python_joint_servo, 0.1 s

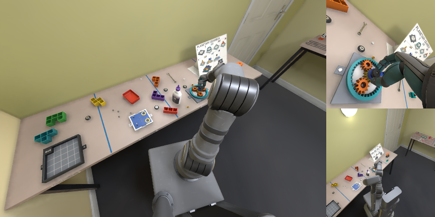R joints 31 15 -5 106 34 31 -53, 476 -228 71, -2 -1 -100, 99 -14 -2, 31, tips 13 17 105, 20 61 106, 6 61 105. Torso joints 344. Base. Camera 9 142 587, 55 -13 -82, -23 -97 0
arm.servo_j([0.538, 0.264, -0.092, 1.844, 0.587, 0.536, -0.921])
arm.gripper.move(0.031)
arm.move_thumb(0.013, 0.017, 0.105)
arm.move_index(0.020, 0.061, 0.106)
arm.move_middle(0.006, 0.061, 0.105)
torso.move(0.344)
base.move(0.000, 0.000, 0.000)

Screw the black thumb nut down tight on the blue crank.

arm.servo_j([0.750, 0.438, 0.045, 1.598, 0.717, 0.949, -1.536])
arm.move_middle(0.006, 0.062, 0.105)
